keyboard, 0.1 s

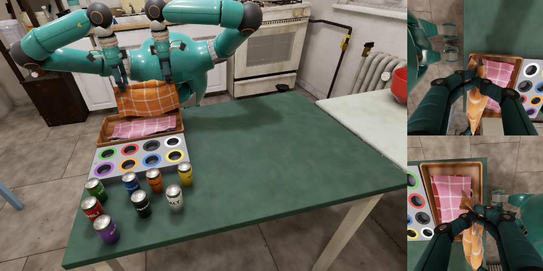R -324 319 731, -1 100 0, -21 0 98, 0, tips 0 -5 146, 12 5 147, -12 5 148. L -157 319 766, -1 100 0, 22 0 -98, 0, tips 0 3 141, 12 -7 145, -12 -7 145. Base. Camera 480, -4 61 79, 100 6 0

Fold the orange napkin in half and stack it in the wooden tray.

B 0 -2 0.0
